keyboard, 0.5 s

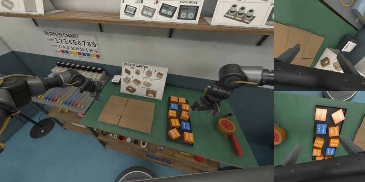R 376 536 316, 0 100 0, -100 0 -9, 110. L -281 600 543, 18 88 43, 1 -44 90, 110. Base. Head -5 47. Camera 759, 0 73 69, 100 0 0

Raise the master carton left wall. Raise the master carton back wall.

L> a27 f9 s19 k4 j1
